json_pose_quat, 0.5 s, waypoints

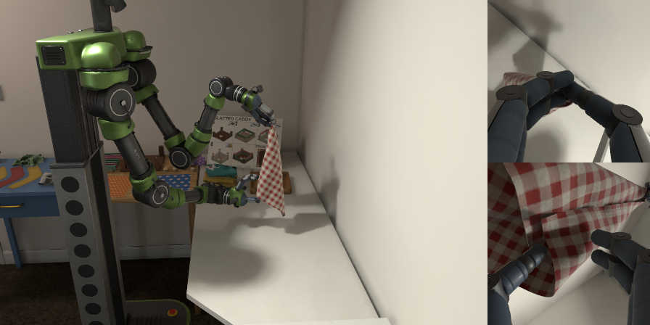R 562 29 211, 73 -33 60, -55 25 80, 46, tips 0 -32 146, 12 31 147, -12 31 147. L 610 36 473, 72 -1 -70, 42 -79 44, 0, tips 0 3 142, 12 -4 145, -12 -7 145. Base. Camera 427 -1431 914, 5 92 -38, 100 -5 0
{"right": {"position": [0.562, 0.029, 0.211], "rotation": [0.752, 0.375, 0.242, 0.485], "gripper": 0.046, "thumb": [0.000, -0.032, 0.146], "index": [0.012, 0.031, 0.147], "middle": [-0.012, 0.031, 0.147]}, "left": {"position": [0.610, 0.036, 0.473], "rotation": [0.127, 0.873, 0.296, 0.367], "gripper": 0.000, "thumb": [0.000, 0.003, 0.142], "index": [0.012, -0.004, 0.145], "middle": [-0.012, -0.007, 0.145]}, "base": [0.000, 0.000, 0.000]}

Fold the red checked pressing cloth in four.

{"right": {"position": [0.566, 0.028, 0.227], "rotation": [0.751, 0.375, 0.243, 0.486]}, "left": {"thumb": [0.000, -0.004, 0.139], "index": [0.012, 0.001, 0.142], "middle": [-0.012, 0.000, 0.142]}}
